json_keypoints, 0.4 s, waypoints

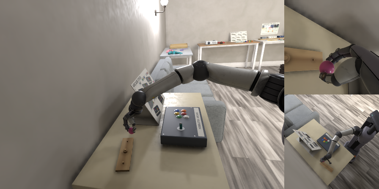R 635 -324 83, -10 10 -99, 71 -69 -14, 27, tips 13 19 104, 20 58 105, 6 59 105, -8 34 49. Base. Camera 542 379 553, 3 -93 -37, -100 0 -9
{"arm": {"points": [647.2, -335.1, 201.4, 618.8, -307.5, 85.8, 651.9, -339.8, 79.4], "thumb": [12.9, 19.3, 104.1], "index": [19.8, 58.0, 105.1], "middle": [5.7, 59.3, 104.8], "ring": [-8.3, 33.9, 48.8]}, "base": [0.0, 0.0, 0.000]}

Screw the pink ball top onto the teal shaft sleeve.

{"arm": {"points": [554.2, -338.7, 228.5, 532.8, -313.4, 112.1, 553.4, -337.6, 107.5], "thumb": [13.9, 35.4, 99.7], "index": [18.8, 49.9, 103.1], "middle": [5.3, 51.0, 102.2], "ring": [-8.3, 34.9, 47.2]}, "base": [0.0, 0.1, 0.000]}
